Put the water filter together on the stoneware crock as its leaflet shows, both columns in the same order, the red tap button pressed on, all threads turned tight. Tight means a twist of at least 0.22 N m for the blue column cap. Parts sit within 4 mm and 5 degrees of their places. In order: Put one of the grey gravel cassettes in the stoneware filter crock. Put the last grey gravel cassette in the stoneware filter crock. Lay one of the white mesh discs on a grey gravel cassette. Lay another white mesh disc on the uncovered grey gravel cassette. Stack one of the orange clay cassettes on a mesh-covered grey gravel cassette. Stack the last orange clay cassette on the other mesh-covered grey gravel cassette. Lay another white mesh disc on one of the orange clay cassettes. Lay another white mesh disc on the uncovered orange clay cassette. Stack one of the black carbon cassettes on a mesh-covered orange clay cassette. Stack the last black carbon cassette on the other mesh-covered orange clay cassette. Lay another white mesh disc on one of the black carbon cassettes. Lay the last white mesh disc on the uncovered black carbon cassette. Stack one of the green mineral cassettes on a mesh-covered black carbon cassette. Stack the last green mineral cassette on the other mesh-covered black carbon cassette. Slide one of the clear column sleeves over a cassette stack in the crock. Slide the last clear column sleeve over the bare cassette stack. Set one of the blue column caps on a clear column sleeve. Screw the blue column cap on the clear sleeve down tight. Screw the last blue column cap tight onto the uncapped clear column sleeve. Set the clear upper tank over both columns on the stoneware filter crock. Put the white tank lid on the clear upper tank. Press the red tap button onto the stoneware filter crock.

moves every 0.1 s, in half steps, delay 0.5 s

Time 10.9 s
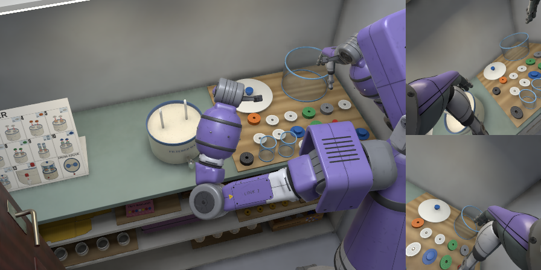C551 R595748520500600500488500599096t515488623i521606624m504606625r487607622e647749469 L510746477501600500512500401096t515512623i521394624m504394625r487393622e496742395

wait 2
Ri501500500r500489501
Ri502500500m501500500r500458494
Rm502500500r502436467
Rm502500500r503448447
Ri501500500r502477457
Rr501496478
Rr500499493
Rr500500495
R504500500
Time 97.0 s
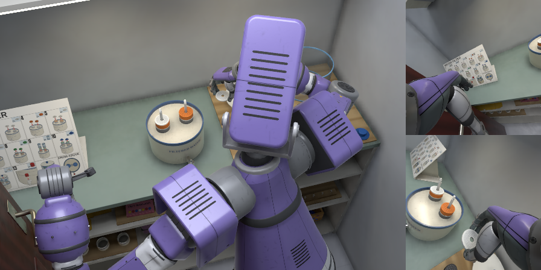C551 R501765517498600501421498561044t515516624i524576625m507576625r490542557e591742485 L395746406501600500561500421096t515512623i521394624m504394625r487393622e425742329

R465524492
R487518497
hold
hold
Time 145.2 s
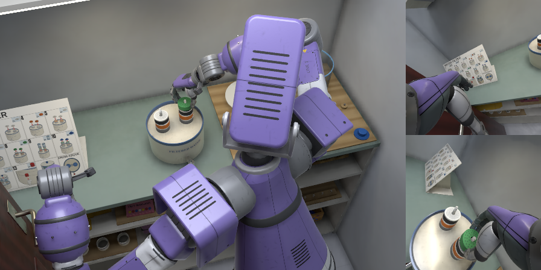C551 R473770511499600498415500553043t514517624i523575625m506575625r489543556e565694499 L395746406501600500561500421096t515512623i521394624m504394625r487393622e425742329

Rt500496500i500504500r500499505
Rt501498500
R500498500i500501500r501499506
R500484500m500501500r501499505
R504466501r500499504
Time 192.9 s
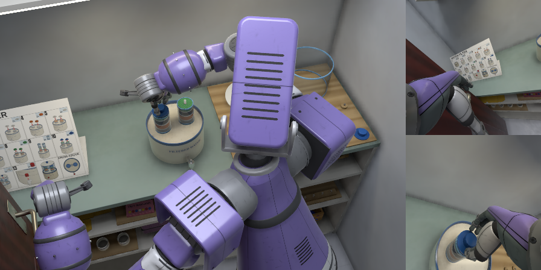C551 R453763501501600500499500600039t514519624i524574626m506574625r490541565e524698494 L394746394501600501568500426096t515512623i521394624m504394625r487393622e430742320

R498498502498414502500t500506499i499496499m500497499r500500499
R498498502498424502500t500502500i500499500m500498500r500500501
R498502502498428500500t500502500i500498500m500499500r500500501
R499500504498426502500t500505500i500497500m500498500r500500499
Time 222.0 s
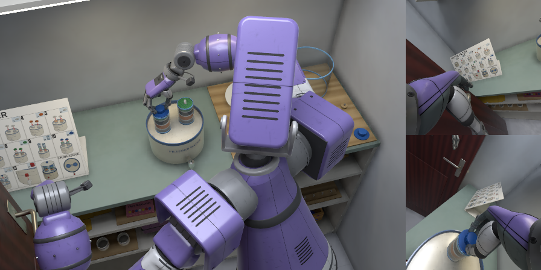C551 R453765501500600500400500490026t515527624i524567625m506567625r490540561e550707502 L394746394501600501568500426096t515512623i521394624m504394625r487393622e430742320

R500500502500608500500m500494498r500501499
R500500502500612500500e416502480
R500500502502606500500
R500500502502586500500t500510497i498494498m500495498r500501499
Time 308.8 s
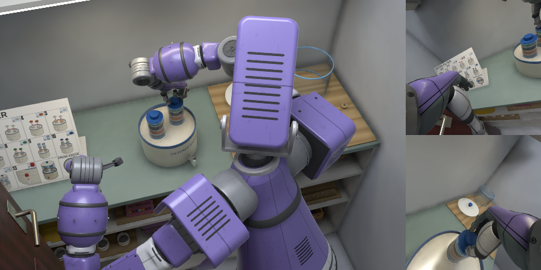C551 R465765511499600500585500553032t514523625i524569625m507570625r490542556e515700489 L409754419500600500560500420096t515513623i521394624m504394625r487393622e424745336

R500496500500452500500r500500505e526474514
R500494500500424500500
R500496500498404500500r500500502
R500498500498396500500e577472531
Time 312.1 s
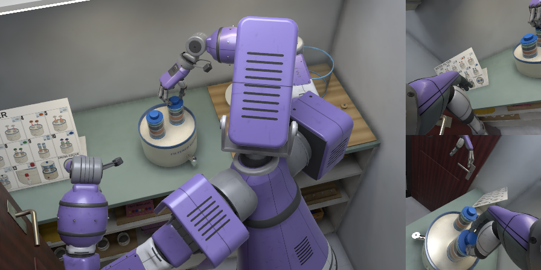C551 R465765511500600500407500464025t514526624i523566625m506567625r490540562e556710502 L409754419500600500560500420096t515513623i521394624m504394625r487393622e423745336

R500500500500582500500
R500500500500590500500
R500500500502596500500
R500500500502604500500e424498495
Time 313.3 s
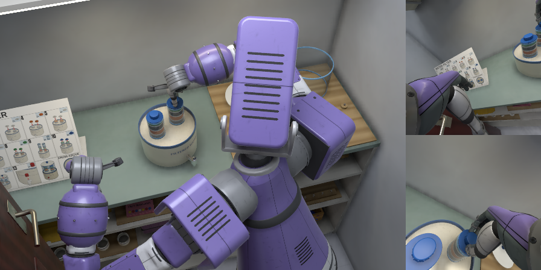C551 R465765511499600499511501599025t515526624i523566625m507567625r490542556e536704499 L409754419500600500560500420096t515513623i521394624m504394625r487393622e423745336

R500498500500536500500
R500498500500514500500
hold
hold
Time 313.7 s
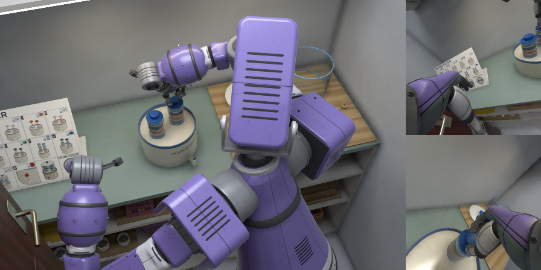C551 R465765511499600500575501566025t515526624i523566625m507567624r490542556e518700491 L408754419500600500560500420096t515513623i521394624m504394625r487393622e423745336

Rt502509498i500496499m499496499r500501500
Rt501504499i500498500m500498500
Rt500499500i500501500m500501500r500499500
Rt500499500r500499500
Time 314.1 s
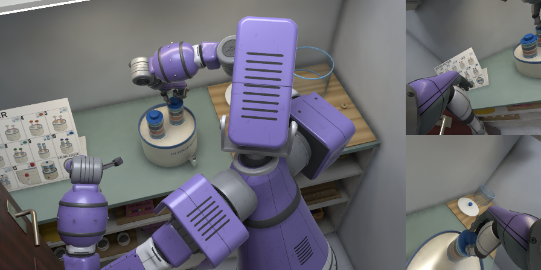C551 R465765511499600500585501553025t515526624i523566625m507567625r490542556e515699489 L409754419500600500560500420096t515513623i521394624m504394625r487393622e423745336

Rt500498500i500502500m500502500
Rt500498500i500502500m500502500
Rt500498500i500502500m500502500
Rt500498500r500500502
R500502498500498500500i500501500r500499505
R500500500500482500500t501497500i500504500m500503500r500498506
R500496500500462500500r500499506e521478509
R502494500500436500500m500503500r500500505
R502496500500410500500
R502500500500396500500r500500502e573470532
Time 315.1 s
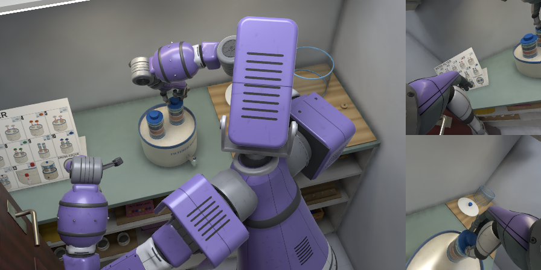C551 R465765511499600500585501553033t514522624i524570625m507570625r490542557e515699489 L409754419500600500560500420096t515513623i521394624m504394625r487393622e423745336

R500498500500396500500
R500500500498396500500e585482526
R500500500498396500500
R500498500498396502500
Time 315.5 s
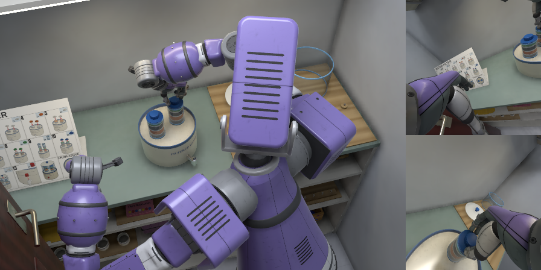C551 R465764511500600500560500580039t515520624i524573625m507573625r490540564e523694493 L408754419500600500560500420096t515513623i521394624m504394625r487393622e424745336

R502500500498396502500e587504516
R500500502500402502500
R500500502500410500500e551498503
R500498502498420500500t500501500e528488498
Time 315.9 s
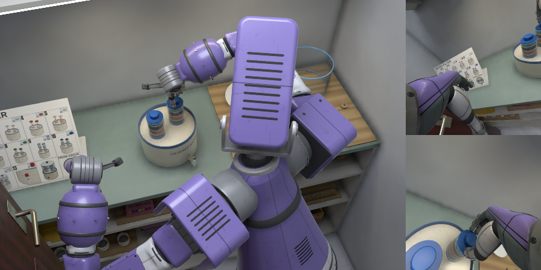C551 R465764511500600500485500599039t515520624i524574625m507574625r490540566e541690499 L408754419500600500560500420096t515513623i521394624m504394625r487393622e424745336

R498498502498426502500t500506499i500498500m500498500
R499502504498434502500t500501500i500499500m499500500e519536507
R499498504498436500500t500504500i500498500m500498500e514564510
R501502504498430500500t500499500e503580510
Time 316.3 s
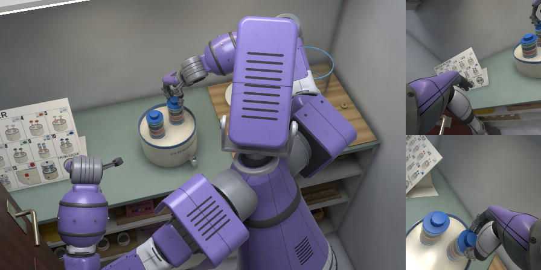C551 R465765511501600500421501562039t515520624i524574625m507574625r490540566e556690501 L409754419500600500560500420096t515513623i521394624m504394625r487393622e423745336

R500502502500424502500t500503500i500498500e487580506
R500506500500426502500t500499500i500499500
R500504500500436500500
R498504500500454500500t500503500i500496500m500495500
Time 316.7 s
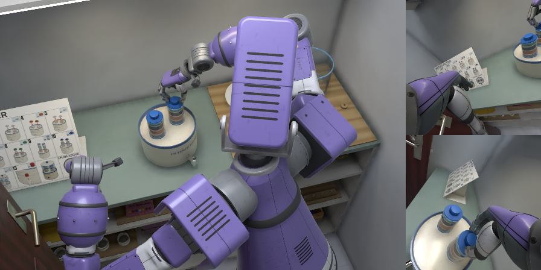C551 R465764511501600500401501512035t515523624i524572625m506573625r490540566e559696502 L409754419500600500560500420096t515513623i521394624m504394625r487393622e424745336

R498502500t500504500i500495500
R500502500500494500500t500504500i500495500m500495500
Rt500501500i499500500m499500500
R500500500t500505499i500498499m500499499r500500499
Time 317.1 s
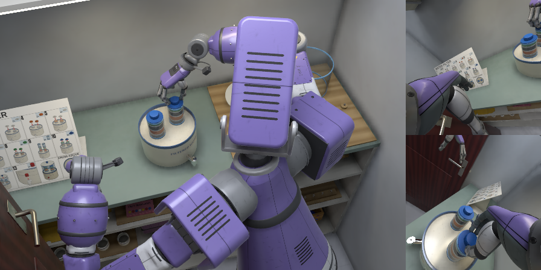C551 R465765511500600500408500460033t515523624i524571625m507572625r490540566e555709502 L409754419500600500560500420096t515513623i521394624m504394625r487393622e423745336

Rt501510498i499496499m500497499r500500497
R500500500500510500500t501512497m500496498
R500500500500530500500r500500497
R500500500502550500500i500494499m500495499r500500497
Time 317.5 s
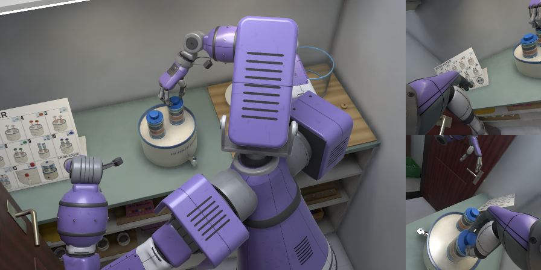C551 R465765511500600500416500446027t515525625i524567626m507567625r490540566e552710502 L409754419500600500560500420096t515513623i521394624m504394625r487393622e423745336

R500500500502568500500e538464501
R500500500500574500500r500500497
R500500500498576500500r500501497
R500502500498574500500e504458497
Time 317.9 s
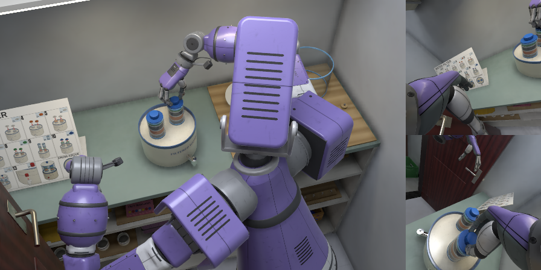C551 R465765511500600500413500451026t515526624i523567625m506567625r490540563e553710502 L409754419500600500560500420096t515513623i521394624m504394625r487393622e423745336

R500500500500574500500
R500500500500578500500m499494498r500501498
R500500500500584500500
R500500500500592500500e453494499
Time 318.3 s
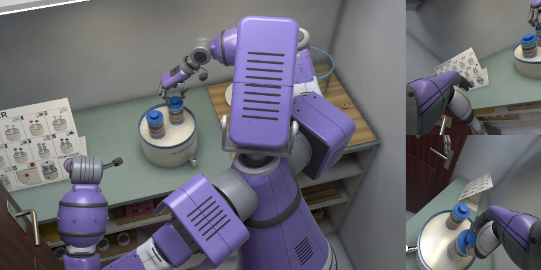C551 R465765511501600500400501506025t515526624i524566625m507567625r490541559e561702502 L409754419500600500560500420096t515513623i521394624m504394625r487393622e424745336

R500500500500600500500
R500500500500606498500e414496490
R500500502500606498500
R500500500502608498500e404504477
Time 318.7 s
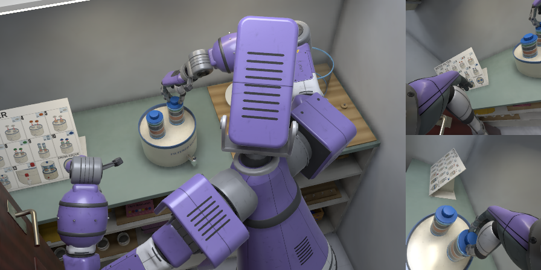C551 R465765511500600499420500560025t515526624i524566626m506567625r490542557e558698502 L409754419500600500560500420096t515513623i521394624m504394625r487393622e424745336

R500500500502608498500t503512498m500495499r500501499
R500500500500608498500
R500500500498606498500e418518465
R500500498498596498500e424498460
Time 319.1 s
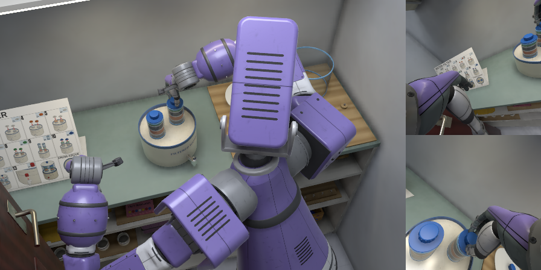C551 R465765511499600499482501598025t515526624i524566625m506566625r490542556e542697500 L409754419500600500560500420096t515513623i521394624m504394625r487393622e423745336

R500500498500576498500e440490464
R500500498500550498500
R500500498498524500500
hold
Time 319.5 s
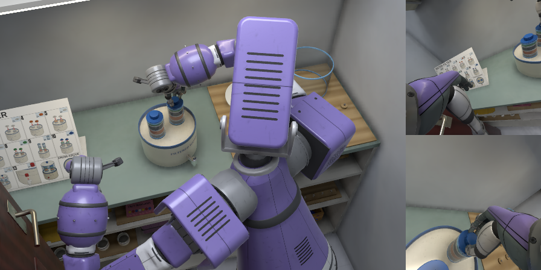C551 R465765511499600500558501582025t515525625i524565625m506566625r490543555e524700494 L409754419500600500560500420096t515513623i521394624m504394625r487393622e423745336

hold
hold
Rt502506499i499497499m500497499
R500500500t500501500i500499500m500499500
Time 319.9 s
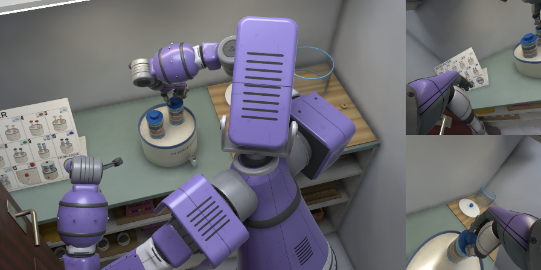C551 R465765511500600501584500554025t515526625i524566626m506567626r490543555e515700489 L409754419500600500560500420096t515513623i521394624m504394625r487393622e423745336

Rt500499500i500501500m500501500
Rt500498500i500502500m500502500
Rt500498500i500502500m500502500
Rt500497500i500503500m500503500
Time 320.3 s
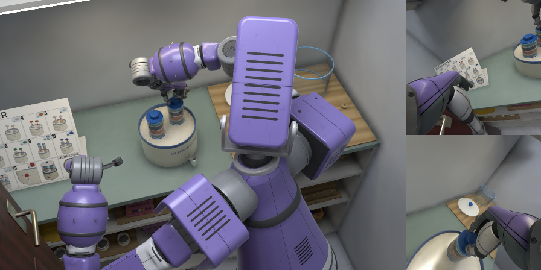C551 R465765511499600500585501553026t515526625i524566626m506567626r490543555e515700489 L409754419500600500560500420096t515513623i521394624m504394625r487393622e423745336

Ri500504500m500503500r500500501
Rr500498505
Rr500499505
Rt500501500i499500500r500499505
R500498500500488500500t500498500i499502500m500502500r500499505
R500496500500464500500r500499505
R500494502500436500500r500499504e539470519
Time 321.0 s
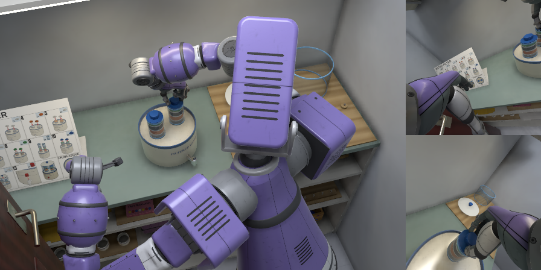C551 R465765511499600500585501553034t515522625i524571626m506571626r490543556e515700489 L409754419500600500560500420096t515513623i521394624m504394625r487393622e423745336

R500496500500408500500
R502498500500390500500
R502500500500384500500e590474534
R500498500500382500500
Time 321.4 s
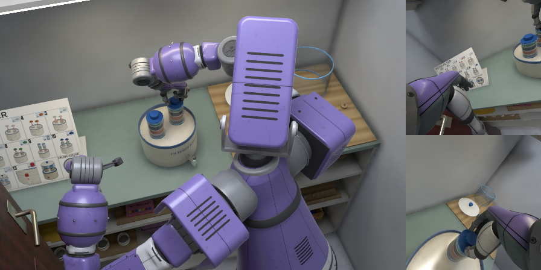C551 R465765511499600500581501559036t515521625i524573626m506573626r490541563e517699490 L408754419500600500560500420096t515513623i521394624m504394625r487393622e423745336

R500500498498384500500e603490526
R500500500498386502500
R500500500498390502500e585504512
R502500502498398502500t500503499i500498499m500498499e565496505
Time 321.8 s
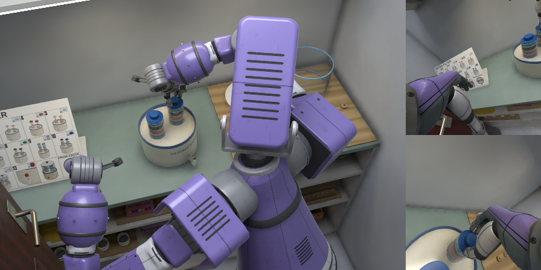C551 R465765511500600500523500597039t515520625i523574626m506574626r490540566e532692497 L409754419500600500560500420096t515513623i521394624m504394625r487393622e424745336

R500498502498414502500t501508499i500496499m500496499r500500499
R498498502498428502500t500502500i500499500m500499500r500500501
R499498504500434502500t500504500i500499500m500499500r500500499
R499500504500436502500t500497500r500500501
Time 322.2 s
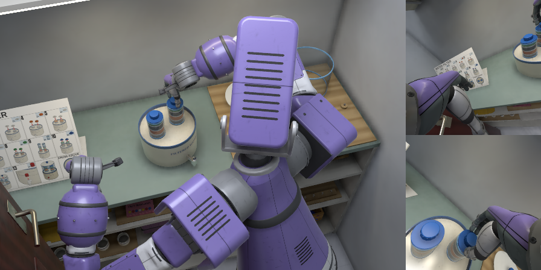C551 R465765511501600500441501581039t515520625i523574626m506574626r490540566e552691501 L409754419500600500560500420096t515513623i521394624m504394625r487393622e424745336

R498500502500436500500t500498500e507558507
R498502502500432500500e499580508
R502504502498432500500e486574504
R502506502500434500500
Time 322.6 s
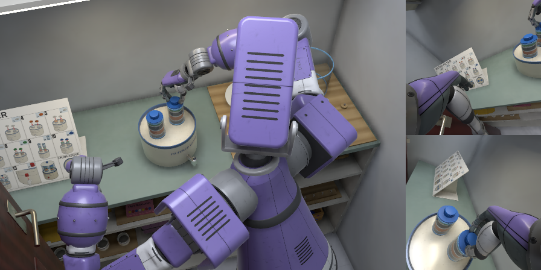C551 R465765511501600500405501530032t515524624i523571625m506571625r490540566e559692501 L409754419500600500560500420096t515513623i521394624m504394625r487393622e423745336

R500502500500444502500t500504500i500497500m500497500
R500504498500468500500t500505500i500496500m500495500
R498502500
R500500500500498500500t500499500i500496500m500496500
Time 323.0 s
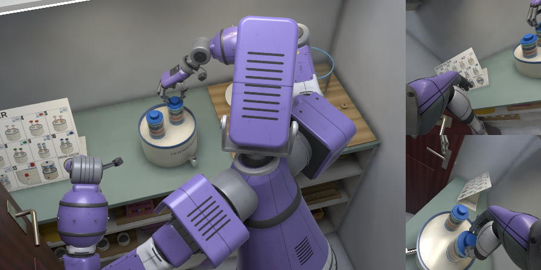C551 R465765511501600500402501482034t515522624i523571625m506571625r490540566e558706503 L409754419500600500560500420096t515513623i521394624m504394625r487393622e423745336

Rt500502499i500501500m500500499
Rt500507499i500499500m500498499r500500499
Rt501512497i500498499m500496498r500500497
Rt501513497i500496499m500495499
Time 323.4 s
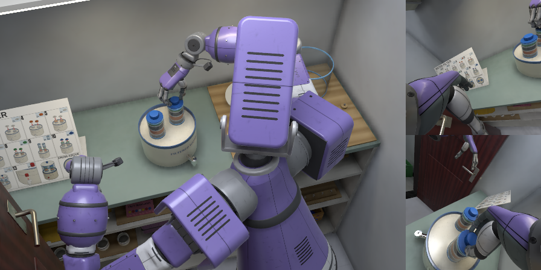C551 R465765511500600500412500452028t515524625i523568625m506568625r490540566e554710502 L408754419500600500560500420096t515513623i521394624m504394625r487393622e424745336

R498500500500506500500i499496499r500500497
R498500500502522500500i499496499m500494498r500500497
R500500500502542500500
R500500500500562500500r500500497
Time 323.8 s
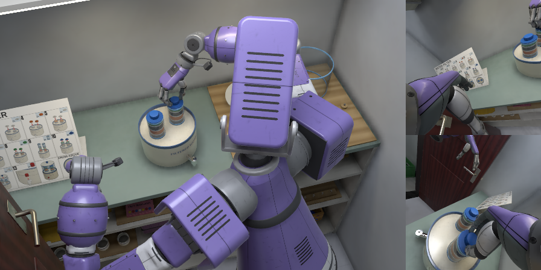C551 R465765511500600500413500451027t515526624i524567625m506567625r490540565e554710502 L409754419500600500560500420096t515513623i521394624m504394625r487393622e424745336

R500500500500572500500e528464500
R498500500500574500500r500501497
R498498500500574500500
R500500498500576500500e502506500
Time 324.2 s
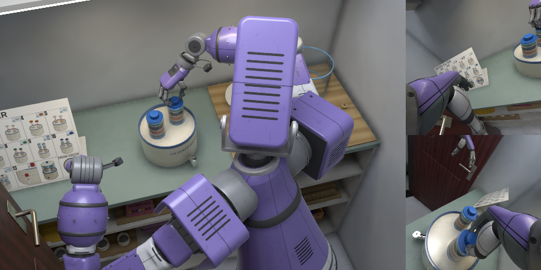C551 R465766511500600500406500467026t515526624i524567625m506567625r490540561e557708502 L409754419500600500560500420096t515513623i521394624m504394625r487393622e424745336

R500498500500584500500t504510498r500501498e490528501
R500498502500594500500
R498498500500598502500
R498498500502598502500e431500496
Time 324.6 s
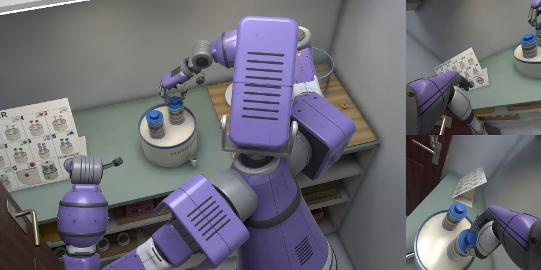C551 R465766511501600500402501520025t513527624i524567625m506567625r490541558e561701502 L409754419500600500560500420096t515513623i521394624m504394625r487393622e424745336

R498498500502580500500t508510498i499495499r500501499
R498498498500558498500
R498498498500532498500
hold
